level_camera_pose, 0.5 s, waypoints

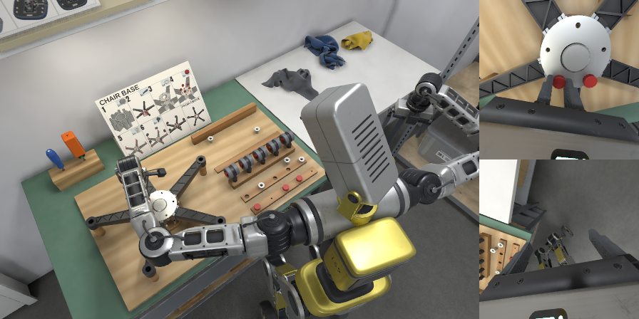R 577 867 747, 0 100 0, 96 0 -29, 110. L -344 1006 546, 0 100 0, 8 0 -100, 24. Base. Camera 1124, 0 81 58, 100 1 0
R644717437500600500596500471110 L414751386500600500508500400024 B500500500

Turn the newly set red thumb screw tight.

L414751387500600500426500433000
